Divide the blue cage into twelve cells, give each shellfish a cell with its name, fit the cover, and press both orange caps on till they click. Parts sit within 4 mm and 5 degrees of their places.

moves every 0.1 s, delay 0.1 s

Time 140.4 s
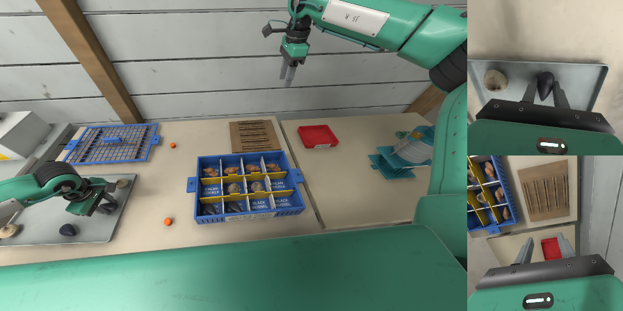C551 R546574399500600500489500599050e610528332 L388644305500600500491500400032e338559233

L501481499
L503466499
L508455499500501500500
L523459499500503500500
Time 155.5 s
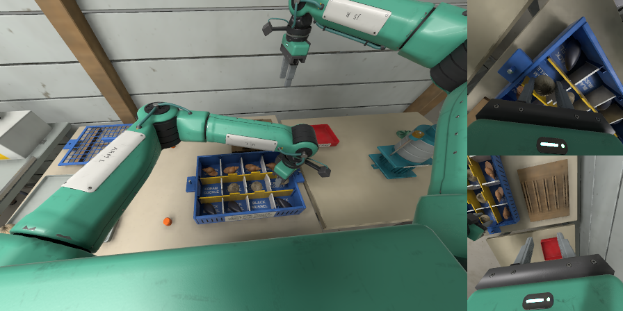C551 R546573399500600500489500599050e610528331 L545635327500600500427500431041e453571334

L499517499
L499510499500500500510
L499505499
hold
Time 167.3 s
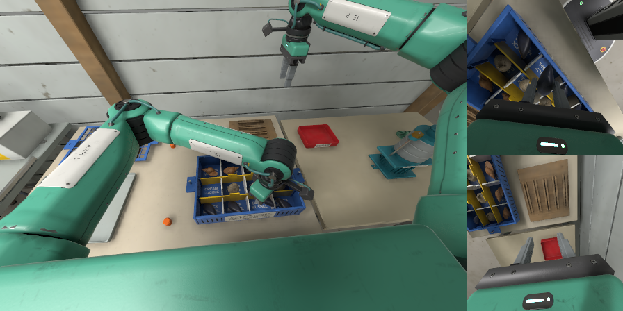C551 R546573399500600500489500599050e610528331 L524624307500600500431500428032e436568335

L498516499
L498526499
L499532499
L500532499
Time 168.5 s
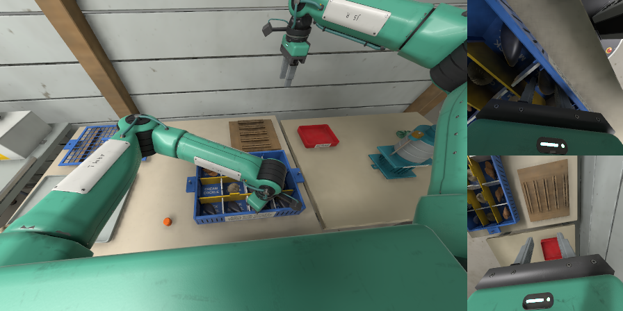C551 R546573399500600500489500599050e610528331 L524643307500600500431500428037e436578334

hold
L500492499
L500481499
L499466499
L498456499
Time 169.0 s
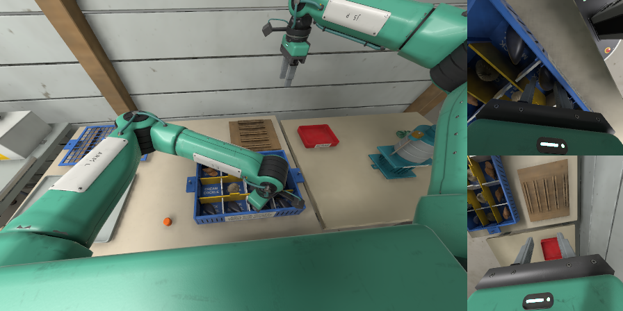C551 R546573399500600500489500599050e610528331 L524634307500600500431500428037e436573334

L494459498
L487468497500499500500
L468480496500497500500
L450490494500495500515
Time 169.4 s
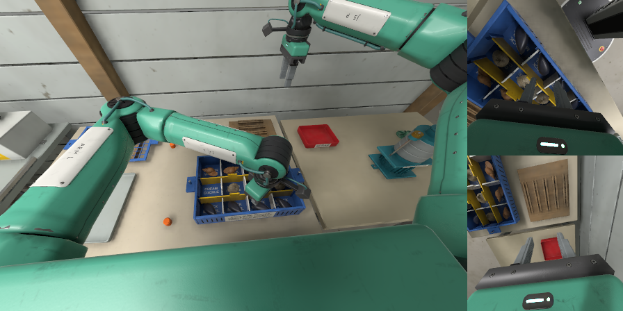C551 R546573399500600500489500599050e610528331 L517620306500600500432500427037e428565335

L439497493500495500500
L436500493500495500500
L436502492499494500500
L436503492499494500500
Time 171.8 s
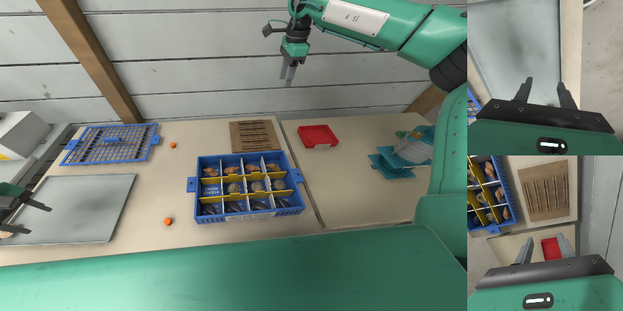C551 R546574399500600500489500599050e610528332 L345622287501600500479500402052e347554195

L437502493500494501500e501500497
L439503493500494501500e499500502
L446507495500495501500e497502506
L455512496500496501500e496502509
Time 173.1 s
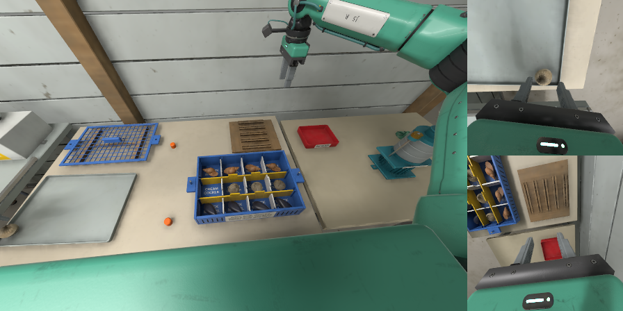C551 R546574399500600500489500599050e610528332 L315633284500600500489500401052e345555199

hold
L502500500
hold
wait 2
L500505501
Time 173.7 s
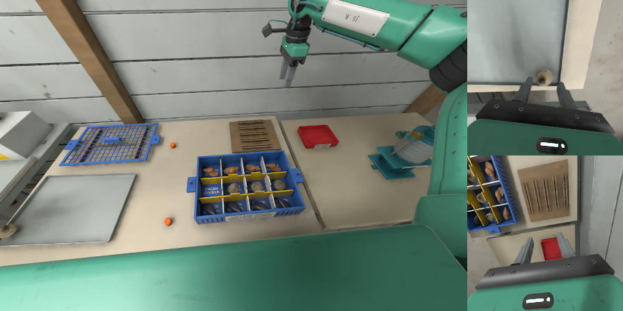C551 R546574399500600500489500599050e610528332 L315633284500600500489500401052e345555199

L499511502
L499516502
L500517501
L501513499
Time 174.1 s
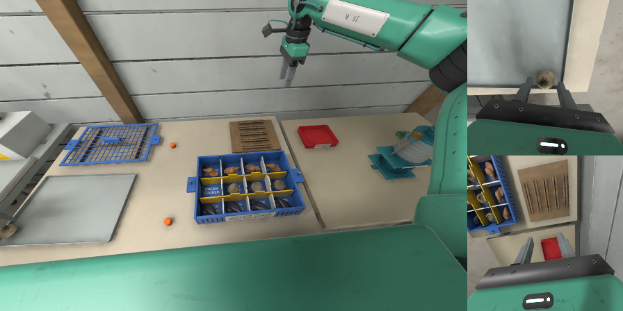C551 R546574399500600500489500599050e610528332 L315639285500600500488500401052e344554202

L501507499
L500503500
L500501501
L501502501
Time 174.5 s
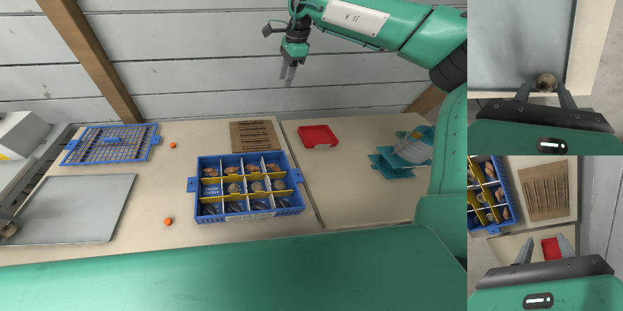C551 R546574399500600500489500599050e610528332 L315641285500600500489500401052e344554203

L501504500
L501507499
L501508499
hold
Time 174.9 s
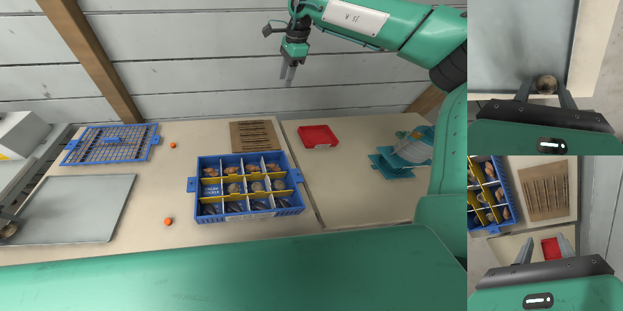C551 R546574399500600500489500599050e610528332 L315643285500600500489500401052e344554204

L500502500
L500501499501500500486e500504499
L501500499
L501500499500500500500
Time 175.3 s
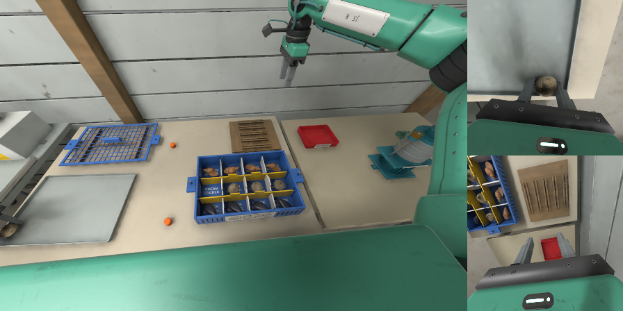C551 R546574399500600500489500599050e610528332 L315643285500600500489500401042e344555203

L501500499
L501500499500500500495
hold
hold
L500492500
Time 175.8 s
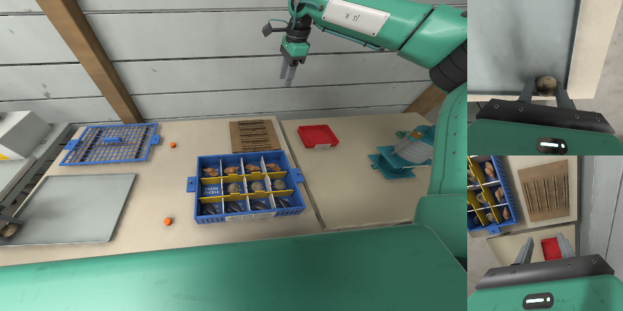C551 R546574399500600500489500599050e610528332 L315643285500600500489500401041e344555203

L501481500
L503465499
L508454500500501500500e504501489
L525458504500503500500e504502490
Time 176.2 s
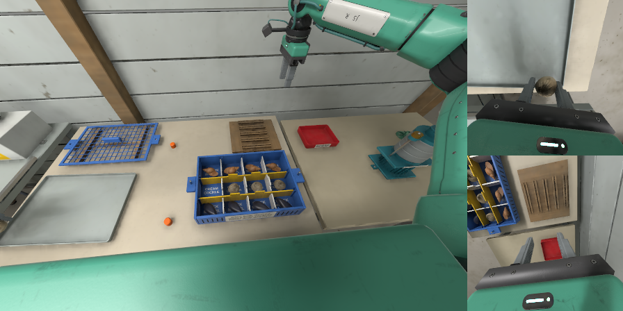C551 R546574399500600500489500599050e610528332 L318627286500600501487501401041e345555199

L543470508500505500500e503501493
L555485511500507500500
L562495513500508499500
L565499514500508499500e495501512
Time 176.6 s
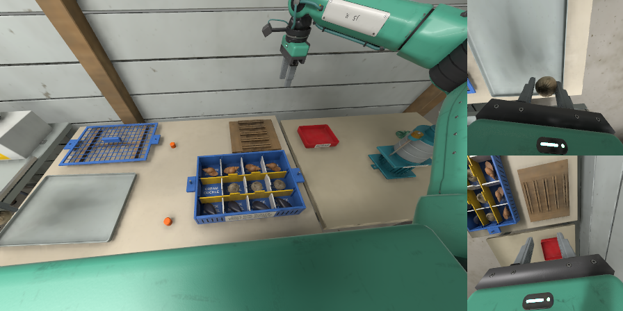C551 R546573399500600500489500599050e610528332 L342621291500600500477500403041e346554198

L566500513500508500500e494503517
L565500513500508500500e492502523
L565500513500508499500e491502530
L565499514500508499500e490503537
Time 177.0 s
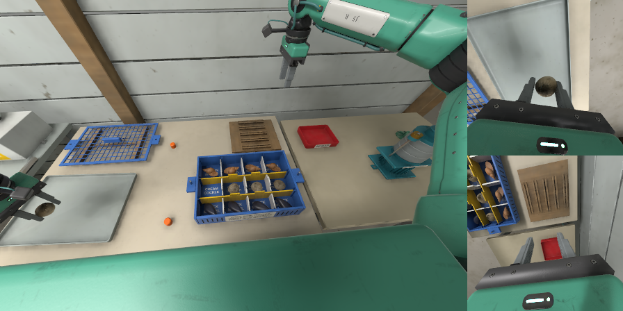C551 R546574399500600500489500599050e610528332 L370621298500600500465500406041e342556208

L565500514500508499500
L565500513500508499500
L565499513500508499500
L565499513500508500500
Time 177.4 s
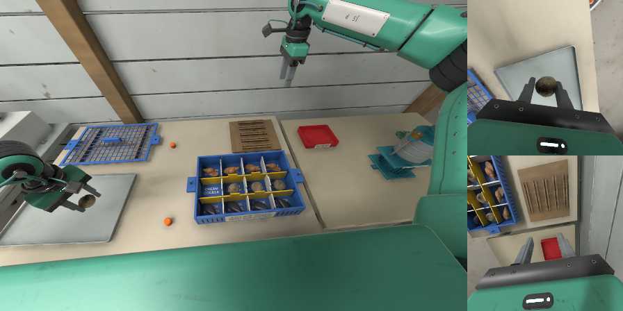C551 R546574399500600500489500599050e610528332 L395620303500600500455500410041e338557230

L565500513500507500500
L564500514500507499500e510503579
L564499514501508499500
L564498513501508500500
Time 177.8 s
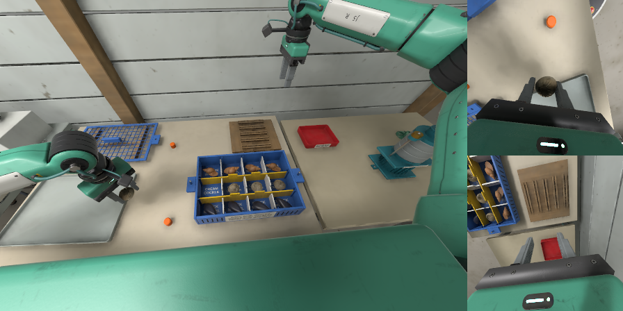C551 R546574399500600500489500599050e610528332 L427619310500600500444500417041e342559265

L565499512500508500500
L565500513500508499500
L564500513500508499500e549502570
L564499513500508499500
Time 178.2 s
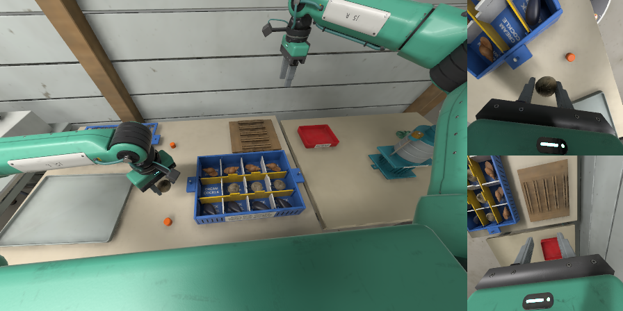C551 R546574399500600500489500599050e610528331 L455619316500600500435500424041e361561299

L563500512500508499500
L555504510501507499500
L543509509501505500500
L524518505500503500500
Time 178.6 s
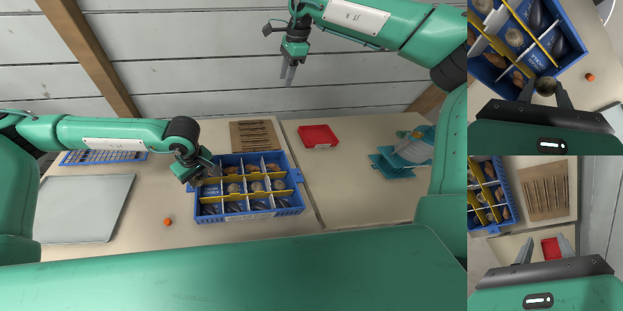C551 R546574399500600500489500599050e610528331 L475620320500600500428500430041e383563319

L508526502
L500531500
L499533499
L500531499
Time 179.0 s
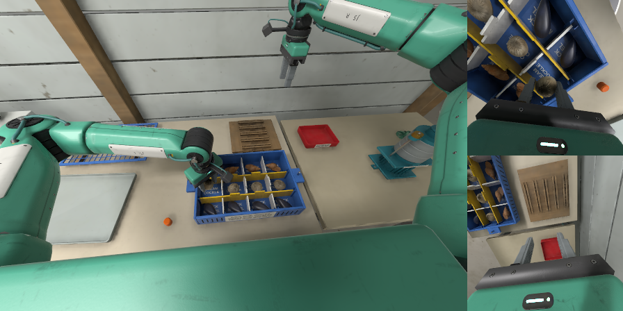C551 R546573399500600500489500599050e610528331 L478635321500600500428500431041e385571320

L500527499e500512498
L499519499
L499511499501500500510
L500505499
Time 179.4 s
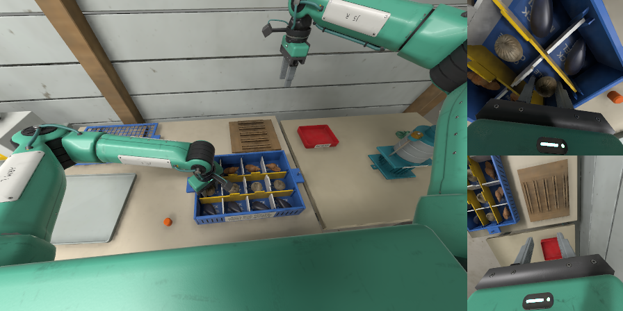C551 R546574399500600500489500599050e610528331 L478642321500600500428500431051e386575319

hold
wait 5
L499501499
hold
hold
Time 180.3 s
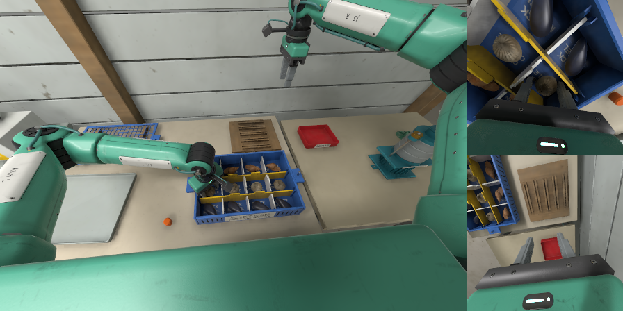C551 R546574399500600500489500599050e610528331 L478642321500600501428500431051e386575319

hold
L500493499
L500483499
L499468499
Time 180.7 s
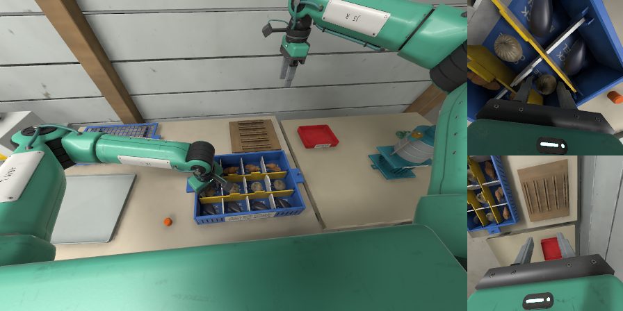C551 R546574399500600500489500599050e610528331 L478639321500600501428500431051e385573319

L499457499
L497457501
L492465503499498500500
L476476511499495500500
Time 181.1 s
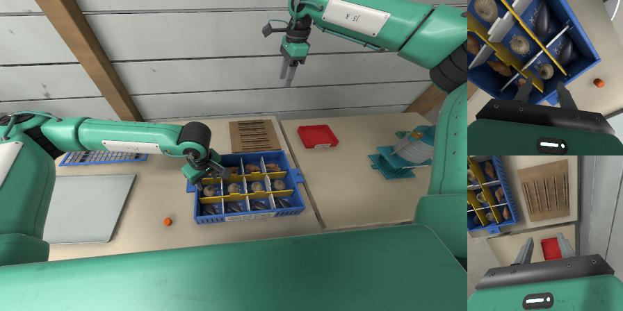C551 R546574399500600500489500599050e610528331 L475620322500600500429500430051e383564319

L460485519500492500494
L450493525500490500500e460491468
L446498527500489500500e459492464
L445500527500488500500
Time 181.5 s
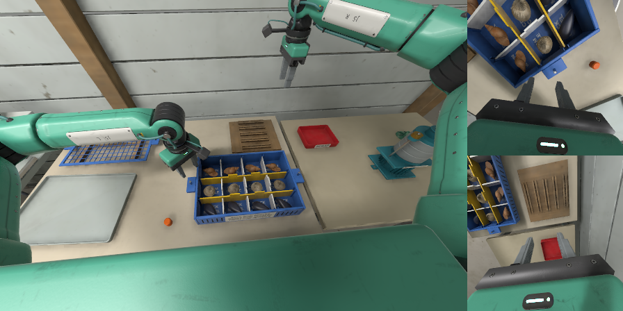C551 R546574399500600500489500599050e610528331 L453617334500600500441500419045e366559306

L445500527500488500500
L445499528501488500500
L445500528501488500500
L446500527500489501500
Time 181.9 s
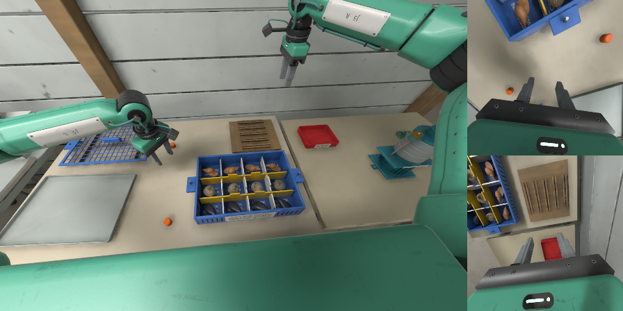C551 R546574399500600500489500599050e610528331 L431616345501600500455501411045e355559291

L446500527500489501500
L446500528500488500500e490496484
L446500527500488500500
L446499527501489501500
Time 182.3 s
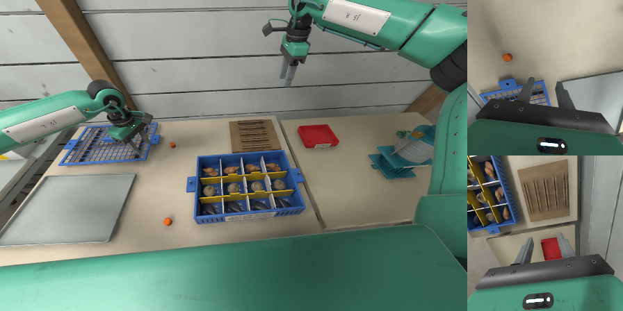C551 R546573399500600500489500599050e610528331 L404615359501600500473500404045e350557283

L445499528501489501500
L446500528500488500500
L446500527500488500500
L446500527501489501500
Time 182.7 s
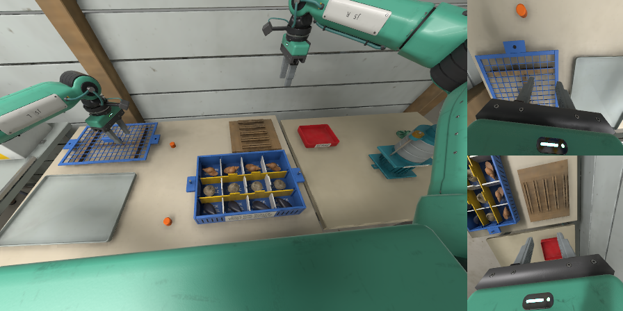C551 R546573399500600500489500599050e610528331 L382615369501600500489500401045e349558282

L447500528501489501500e507498513
L449502527500489501500e510499518
L453506525500489501500e512501520
L467512518501493501500e509504514
